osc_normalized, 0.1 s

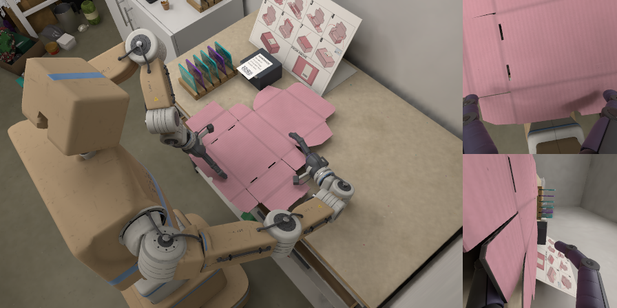R 552 -127 914, 13 99 -10, 1 10 99, 50, tips 0 -34 146, 0 33 147. L 333 32 876, 40 -7 -91, -13 -99 2, 126, tips 0 102 126, 0 -102 128. Base. Camera 60 -624 1968, 25 48 -84, 79 -60 -11

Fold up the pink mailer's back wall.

[0.000, 0.000, 0.000, 0.000, 0.000, 0.000, 0.22, 0.000, 0.000, 0.000, 0.000, 0.000, 0.000, 0.109, -0.001, 0.021, -0.010, -0.084, -0.054, -1.00, 0.000, 0.000, 0.000, 0.000, 0.000, 0.000, 0.000, 0.000, 0.000]
